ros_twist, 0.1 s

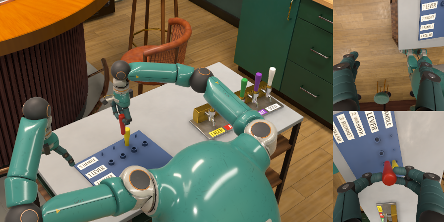R 539 52 172, 0 0 -100, 100 1 0, 18, tips 0 -19 129, 12 17 131, -12 17 131. L 276 422 307, 0 -1 -100, 0 -100 1, 126, tips 0 75 145, 12 -74 147, -12 -74 147. Base. Camera -745 634 1335, 67 -41 -62, -50 -87 4

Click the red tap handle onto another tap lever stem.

right_twist: {linear: {x: -0.015, y: -0.226, z: 0.067}, angular: {x: -0.03, y: 0.00, z: -0.03}}
right_gripper: {position: 0.004}
right_thumb: {thumb_x: 0.000, thumb_y: 0.000, thumb_z: 0.000}
right_index: {index_x: 0.000, index_y: 0.000, index_z: 0.000}
right_middle: {middle_x: 0.000, middle_y: 0.000, middle_z: 0.000}
left_twist: {linear: {x: 0.000, y: 0.000, z: 0.000}, angular: {x: 0.00, y: 0.00, z: 0.00}}
left_gripper: {position: 0.126}
left_thumb: {thumb_x: 0.000, thumb_y: 0.000, thumb_z: 0.000}
left_index: {index_x: 0.000, index_y: 0.000, index_z: 0.000}
left_middle: {middle_x: 0.000, middle_y: 0.000, middle_z: 0.000}
cmd_vel: {linear: {x: 0.000, y: 0.000}, angular: {z: 0.00}}
